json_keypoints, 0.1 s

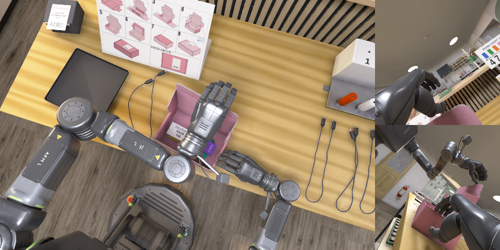R 449 -139 922, -4 80 -60, -4 60 80, 40, tips 15 19 124, 21 74 125, 4 74 125, -12 75 122, -27 77 109. L 572 -46 1189, 85 1 -52, -52 0 -85, 40, tips 15 -19 125, 21 -74 125, 4 -74 125, -13 -75 122, -28 -76 109. Base. Camera 333 -74 1823, 19 12 -97, 50 -86 -1
{"right": {"points": [453.4, -234.6, 994.0, 450.1, -157.0, 897.7, 447.6, -120.8, 945.8], "thumb": [15.4, 19.2, 123.9], "index": [21.4, 74.3, 125.4], "middle": [3.8, 74.5, 125.2], "ring": [-12.5, 74.9, 121.6], "little": [-27.0, 77.2, 109.3]}, "left": {"points": [469.7, -47.6, 1251.9, 556.4, -46.1, 1163.7, 587.8, -46.0, 1214.9], "thumb": [15.2, -19.0, 124.6], "index": [21.3, -73.8, 125.4], "middle": [4.0, -74.3, 125.1], "ring": [-12.7, -74.9, 121.5], "little": [-27.6, -76.4, 109.4]}, "base": [0.0, 0.0, 0.000]}

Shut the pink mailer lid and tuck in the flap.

{"right": {"points": [453.4, -233.1, 988.4, 448.6, -152.5, 896.8, 447.3, -124.8, 932.4], "thumb": [15.5, 19.0, 123.9], "index": [21.6, 74.2, 125.4], "middle": [4.8, 60.4, 121.9], "ring": [-12.5, 74.5, 121.6], "little": [-27.1, 77.4, 109.4]}, "left": {"points": [481.7, -47.5, 1243.3, 573.4, -46.1, 1160.2, 601.7, -45.9, 1213.2], "thumb": [14.5, -19.6, 123.8], "index": [21.2, -74.2, 126.1], "middle": [4.0, -74.4, 125.1], "ring": [-12.8, -74.9, 121.5], "little": [-27.5, -76.3, 109.4]}, "base": [-0.1, 0.0, 0.000]}
